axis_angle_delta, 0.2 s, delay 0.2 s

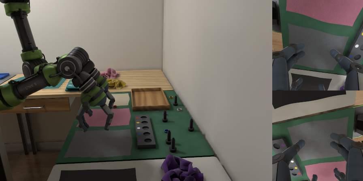R 469 -198 111, 0 0 -100, -99 11 0, 59, tips 0 -39 146, 12 37 146, -12 37 146. L 468 -62 112, 0 0 -100, 100 9 0, 59, tips 0 38 145, 12 -37 147, -12 -37 147. Base. Camera 586 -958 509, 4 94 -33, 100 -5 -2

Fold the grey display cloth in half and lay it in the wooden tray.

right position: 0.0 -0.1 -4.3; gripper: 5.9; thumb: 0.0 0.0 -0.1; index: 0.0 0.0 0.0; middle: 0.0 0.0 0.0
left position: 0.0 0.0 -4.3; gripper: 5.9; thumb: 0.0 0.1 0.0; index: 0.0 -0.1 0.0; middle: 0.0 -0.1 0.0
base: 0.0 0.0 0.0
